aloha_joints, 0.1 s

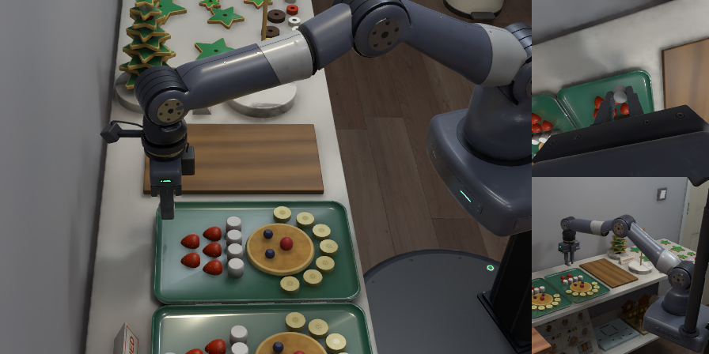R joints -2 69 27 0 84 17, 719 25 70, -1 0 -100, -26 -97 0, 23. Torso joints 505. Base. Camera 987 1022 1081, -30 -68 -68, -93 36 5
[-0.036, 1.201, 0.476, 0.001, 1.473, 0.300, 0.21, 0.505, 0.000, 0.000, 0.000]

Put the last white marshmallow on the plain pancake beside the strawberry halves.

[-0.086, 1.235, 0.435, 0.004, 1.476, 0.348, 0.21, 0.505, 0.000, 0.000, 0.000]
